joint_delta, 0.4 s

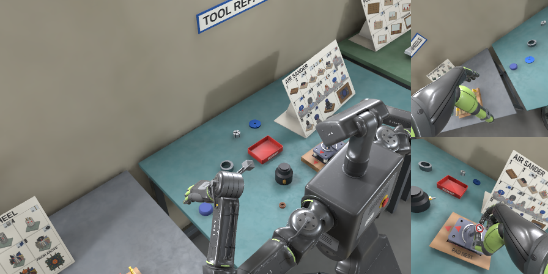R joints 118 124 -122 140 -116 59 -145, 294 -378 980, 3 21 -98, 99 -17 0, 12, tips 18 28 107, 18 64 108, 6 45 66, -10 42 58, -21 40 53. L joints 100 88 -43 130 102 -106 44, 289 341 1249, 0 0 -100, -100 0 0, 96, tips 15 12 123, 21 -106 124, 4 -106 125, -13 -107 122, -28 -104 102. Torso joints 471. Base. Camera -298 831 2266, 54 -47 -69, -72 -69 -10

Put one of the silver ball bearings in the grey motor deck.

R498497494496499497501497t500502499i500496498m500500500r500499501l500500501 Lt500500500 B500500500
